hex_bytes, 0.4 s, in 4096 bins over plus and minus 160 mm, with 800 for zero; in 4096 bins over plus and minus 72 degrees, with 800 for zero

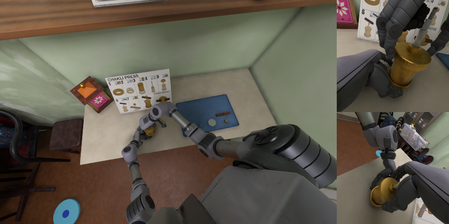R -135 810 196, 0 100 1, -91 1 -41, 73, tips 15 2 124, 25 91 125, 5 91 125, -12 41 60, -27 38 54. L -151 902 188, 65 70 30, 49 -8 -87, 42, tips 15 -8 124, 24 -85 126, 5 -45 63, -12 -43 56, -28 -40 51. Base. Camera 913, 0 93 36, 100 0 0

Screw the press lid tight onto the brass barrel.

8017FF8087F67FC2C245D7FE81D8028047E38008007ED8008007F384E8007FE838800800800800800800B74800800800800800800800800800800800800800800800800800800
